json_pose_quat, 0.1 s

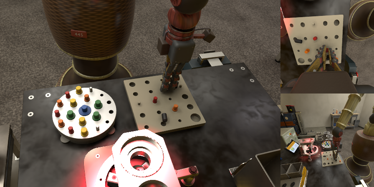R 436 338 41, 0 0 -100, -94 -35 0, 8. Base. Camera 920 265 547, -65 0 -76, -10 99 8
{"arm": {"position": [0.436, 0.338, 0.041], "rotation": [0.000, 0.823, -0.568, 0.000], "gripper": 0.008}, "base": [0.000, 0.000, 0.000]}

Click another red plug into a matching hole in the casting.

{"arm": {"gripper": 0.000}}
